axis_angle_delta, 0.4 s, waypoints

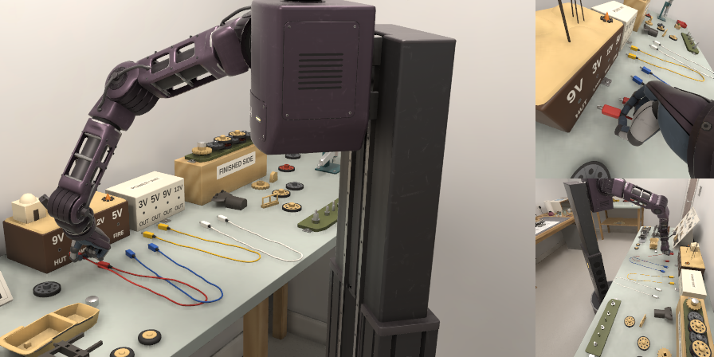R 431 -363 37, 34 -22 -92, -78 -62 -14, 0, tips 14 29 91, 16 44 92, 5 38 54, -8 35 48, -18 35 43. Base. Camera 323 968 664, -21 -92 -32, -98 22 2

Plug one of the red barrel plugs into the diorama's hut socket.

position: 0.3 -0.3 0.0; rotation: -0.51 0.34 0.79 0.1; thumb: 0.1 0.5 -0.2; index: 0.1 -0.5 -0.2; middle: 0.0 0.0 0.0; ring: -0.1 0.1 -0.1; little: 0.1 -0.1 0.1
